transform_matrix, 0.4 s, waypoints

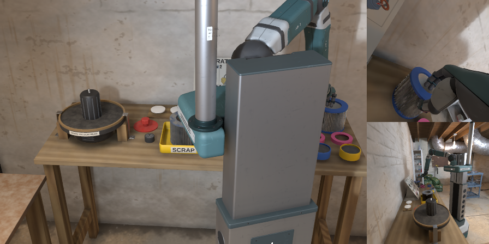R 416 -495 112, 14 -21 -97, 55 -80 26, 37, tips 15 22 124, 21 73 125, 4 74 125. Camera -1011 472 968, 84 -21 -49, -25 -97 -2
matrix: 0.826 0.545 0.144 0.416 0.564 -0.798 -0.213 -0.495 -0.002 0.257 -0.966 0.112; gripper: 0.037; thumb: 0.015 0.022 0.124; index: 0.021 0.073 0.125; middle: 0.004 0.074 0.125

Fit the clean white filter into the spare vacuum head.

matrix: 0.825 0.546 0.146 0.416 0.565 -0.797 -0.213 -0.495 0.000 0.258 -0.966 0.104; gripper: 0.040; thumb: 0.015 0.021 0.124; middle: 0.004 0.073 0.125
